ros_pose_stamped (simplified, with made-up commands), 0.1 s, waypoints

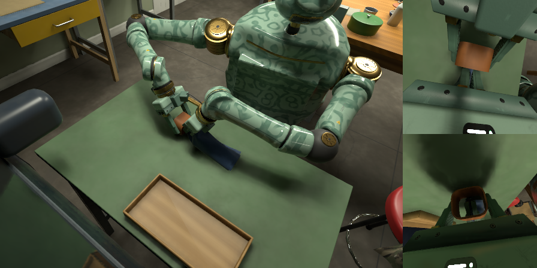R 416 -230 883, 12 56 -82, -98 20 0, 65. L 422 -208 880, -10 -50 -86, -98 19 0, 4. Base. Camera 920 29 1505, -61 -23 -76, -42 90 7
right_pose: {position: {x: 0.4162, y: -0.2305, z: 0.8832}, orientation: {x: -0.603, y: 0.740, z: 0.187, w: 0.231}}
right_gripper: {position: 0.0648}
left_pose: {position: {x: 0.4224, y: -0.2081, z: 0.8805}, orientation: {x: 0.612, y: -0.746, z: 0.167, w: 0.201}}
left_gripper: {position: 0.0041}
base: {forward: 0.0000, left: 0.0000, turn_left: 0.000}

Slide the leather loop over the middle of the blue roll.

right_pose: {position: {x: 0.4177, y: -0.2267, z: 0.8830}, orientation: {x: -0.594, y: 0.731, z: 0.211, w: 0.261}}
right_gripper: {position: 0.0449}
left_pose: {position: {x: 0.4219, y: -0.2085, z: 0.8800}, orientation: {x: 0.613, y: -0.746, z: 0.166, w: 0.200}}
left_gripper: {position: 0.0000}
base: {forward: 0.0001, left: -0.0005, turn_left: 0.000}
